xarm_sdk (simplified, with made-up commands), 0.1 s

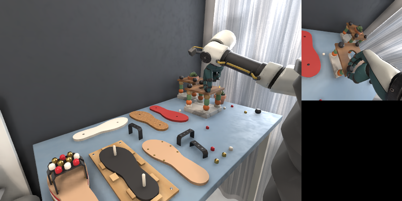R 477 -375 145, 0 0 -100, 62 -78 0, 19, tips 14 30 124, 23 63 125, 6 63 125, -9 40 61, -21 39 55. Base. Camera 129 296 346, 70 -63 -33, -68 -73 -4
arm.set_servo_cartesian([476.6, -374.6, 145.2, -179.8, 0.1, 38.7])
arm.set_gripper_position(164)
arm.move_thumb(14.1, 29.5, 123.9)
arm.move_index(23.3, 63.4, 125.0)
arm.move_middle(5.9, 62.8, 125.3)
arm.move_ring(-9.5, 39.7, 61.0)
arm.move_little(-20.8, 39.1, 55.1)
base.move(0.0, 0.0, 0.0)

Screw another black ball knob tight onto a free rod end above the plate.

arm.set_servo_cartesian([476.6, -374.5, 145.6, -179.8, 0.0, 38.6])
arm.set_gripper_position(29)
arm.move_thumb(18.6, 58.1, 112.9)
arm.move_index(21.4, 49.4, 120.6)
arm.move_middle(5.4, 48.3, 118.8)
arm.move_ring(-9.5, 39.9, 58.8)
arm.move_little(-20.8, 39.6, 53.1)
